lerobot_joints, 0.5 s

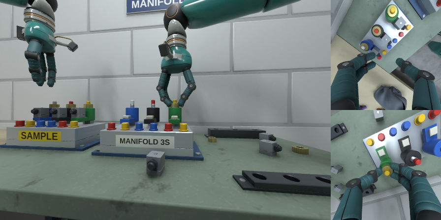R joints 139 41 -86 84 114 -90 1, 502 12 128, 0 0 -100, 33 94 0, 15, tips 0 -16 145, 12 17 146, -12 17 146. L joints 128 98 -73 96 -70 109 -110, 463 397 194, 1 0 -100, -77 -63 -1, 45, tips 0 31 145, 12 -31 147, -12 -31 146. Torso joints 370. Base. Head 6 0. Camera 183 9 105, 99 10 0, 10 -99 0
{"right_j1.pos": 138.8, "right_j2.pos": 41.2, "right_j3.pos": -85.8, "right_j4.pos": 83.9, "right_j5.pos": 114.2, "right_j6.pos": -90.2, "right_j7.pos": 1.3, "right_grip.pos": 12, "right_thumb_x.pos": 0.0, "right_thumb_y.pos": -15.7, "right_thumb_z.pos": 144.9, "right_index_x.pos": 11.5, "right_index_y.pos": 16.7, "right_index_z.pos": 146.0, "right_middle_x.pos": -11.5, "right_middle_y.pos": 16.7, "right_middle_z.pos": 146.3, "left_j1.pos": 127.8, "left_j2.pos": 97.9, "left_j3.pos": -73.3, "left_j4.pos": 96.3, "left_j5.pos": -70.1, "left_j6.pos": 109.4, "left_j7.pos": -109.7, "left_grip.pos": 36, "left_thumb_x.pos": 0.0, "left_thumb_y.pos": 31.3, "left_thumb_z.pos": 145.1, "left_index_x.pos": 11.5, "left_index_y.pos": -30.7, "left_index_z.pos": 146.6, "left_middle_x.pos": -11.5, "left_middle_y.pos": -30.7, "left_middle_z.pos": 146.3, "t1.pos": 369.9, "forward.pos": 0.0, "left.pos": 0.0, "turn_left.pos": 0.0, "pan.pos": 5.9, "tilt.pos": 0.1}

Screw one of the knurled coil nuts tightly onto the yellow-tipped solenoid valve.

{"right_j1.pos": 144.3, "right_j2.pos": 41.1, "right_j3.pos": -94.0, "right_j4.pos": 83.7, "right_j5.pos": 120.1, "right_j6.pos": -85.1, "right_j7.pos": 61.3, "right_grip.pos": 0, "right_thumb_x.pos": 0.0, "right_thumb_y.pos": 10.3, "right_thumb_z.pos": 132.0, "right_index_x.pos": 11.5, "right_index_y.pos": -3.6, "right_index_z.pos": 138.0, "right_middle_x.pos": -11.5, "right_middle_y.pos": -4.5, "right_middle_z.pos": 137.2, "left_j1.pos": 127.8, "left_j2.pos": 97.9, "left_j3.pos": -73.3, "left_j4.pos": 96.3, "left_j5.pos": -70.1, "left_j6.pos": 109.5, "left_j7.pos": -109.7, "left_grip.pos": 36, "left_thumb_x.pos": 0.0, "left_thumb_y.pos": 32.0, "left_thumb_z.pos": 145.2, "left_index_x.pos": 11.5, "left_index_y.pos": -30.8, "left_index_z.pos": 146.5, "left_middle_x.pos": -11.5, "left_middle_y.pos": -30.3, "left_middle_z.pos": 146.4, "t1.pos": 369.4, "forward.pos": 0.1, "left.pos": 0.0, "turn_left.pos": 0.0, "pan.pos": 5.9, "tilt.pos": 0.0}
